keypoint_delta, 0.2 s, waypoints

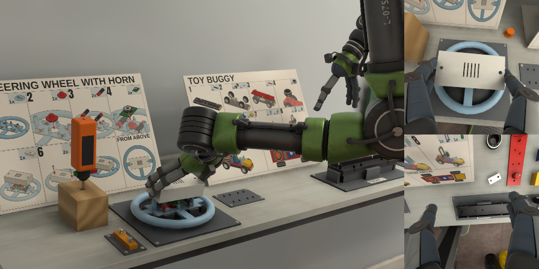R 407 331 1513, -9 99 12, 81 0 59, 126, tips 0 -75 146, 12 74 147, -12 74 147. L -24 449 1118, -42 75 52, 81 5 59, 111, tips 0 64 146, 12 -65 147, -12 -65 147. Base. Camera 524, 2 28 96, 100 -7 0

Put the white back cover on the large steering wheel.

R500500500500500500500500500 L499503499488500491512502508t500487502i500513502m500513502
